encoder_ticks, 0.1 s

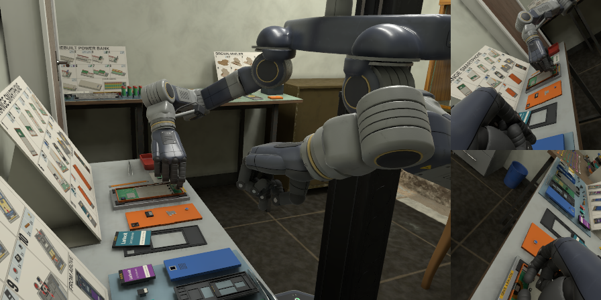R joints 44 64 -80 101 88 -74 -39, 412 -57 22, 0 0 -100, -1 100 0, 2, tips 18 35 107, 19 59 108, 7 44 74, -10 41 65, -21 39 59. L joints 94 69 -69 98 124 -89 -62, 367 314 139, 12 -32 -94, -33 88 -34, 0, tips 21 -44 80, 17 -48 124, 6 -44 75, -10 -40 66, -22 -39 60. Torso joints 468. Base. Camera 611 757 380, -36 -88 -30, -93 36 3
2547,2773,1133,3193,3050,1204,1599,2,18,35,107,19,59,108,7,44,74,-10,41,65,-21,39,59,3120,2835,1262,3168,3459,1037,1338,0,21,-44,80,17,-48,124,6,-44,75,-10,-40,66,-22,-39,60,468,0,0,2048

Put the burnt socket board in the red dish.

2550,2762,1123,3189,3041,1211,1590,2,18,36,107,18,58,108,7,44,74,-10,41,65,-21,39,59,3120,2835,1262,3168,3459,1037,1338,0,21,-44,81,17,-48,124,6,-44,75,-10,-39,67,-23,-38,60,468,0,0,2048
